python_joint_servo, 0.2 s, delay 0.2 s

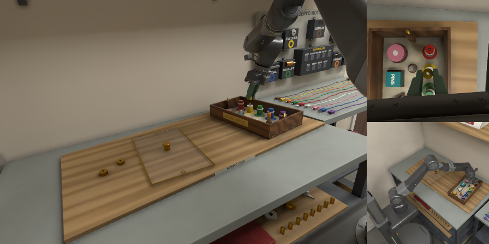R joints 23 63 47 15 53 -41, 739 -306 105, 36 7 -93, 18 -98 -1, 19. Torso joints 522. Base. Camera 27 353 381, 85 -37 -38, -44 -90 -9
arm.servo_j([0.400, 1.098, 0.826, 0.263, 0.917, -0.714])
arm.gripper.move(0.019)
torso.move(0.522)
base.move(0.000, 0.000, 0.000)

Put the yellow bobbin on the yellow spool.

arm.servo_j([0.406, 1.117, 0.822, 0.266, 0.902, -0.725])
arm.gripper.move(0.013)
